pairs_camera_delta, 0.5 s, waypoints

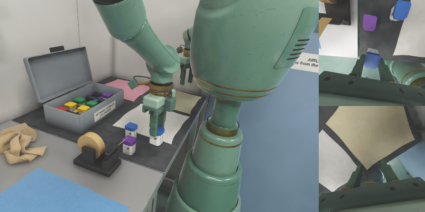R 130 -120 1053, -9 90 42, 72 -23 66, 49. L -7 71 672, -8 90 42, 49 -33 80, 35. Base. Camera 455, 9 -90 -42

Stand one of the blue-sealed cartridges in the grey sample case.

R: position x=+0 y=+0 z=+0 rotation rx=-0.1 ry=+0.0 rz=+0.1 | L: position x=-117 y=-101 z=+118 rotation rx=+0.6 ry=-5.3 rz=-2.3 grip=-6 | base forward=+0 left=+0 turn_left=+0.0
